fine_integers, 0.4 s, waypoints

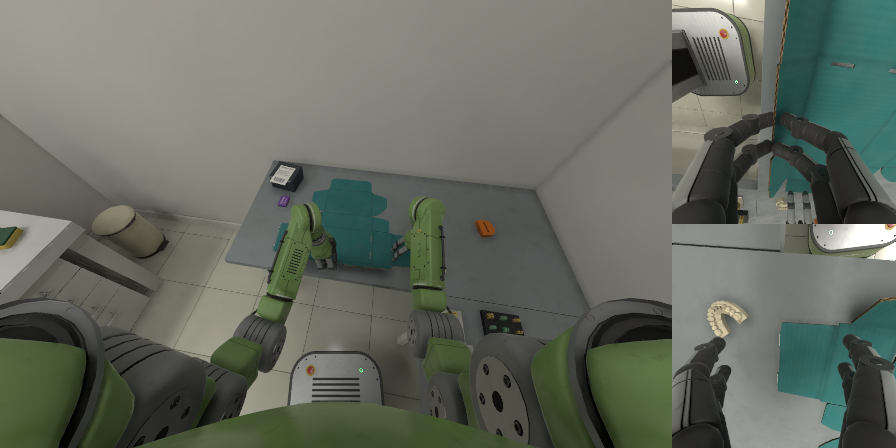R 485 -288 58, 0 -15 -99, 4 99 -15, 126, tips 19 -73 146, 18 74 146, -18 74 147, -18 -74 146. L 456 20 66, -1 -24 -97, 100 -4 0, 2, tips 18 2 145, 18 -15 144, -18 -20 145, -18 -6 141. Base. Head 0 55. Camera 105 -1 794, 57 0 -82, 0 -100 0
48484,-28776,5753,-579,-31305,2401,12610,1862,-7325,14606,1842,7410,14641,-1842,7388,14677,-1842,-7400,14642,45646,2017,6625,21359,20507,-2626,158,1830,226,14508,1842,-1532,14449,-1842,-2002,14493,-1842,-604,14072,0,0,0,7,9613

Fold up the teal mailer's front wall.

40985,-29439,5962,-559,-31178,3137,12610,1790,-7263,14718,1842,7409,14644,-1842,7398,14669,-1842,-7337,14706,45700,2010,6544,21335,20542,-2622,0,1838,-2413,12662,1842,1968,12349,-1842,1571,12724,-1842,-3204,11900,1,-4,-1,5,9613
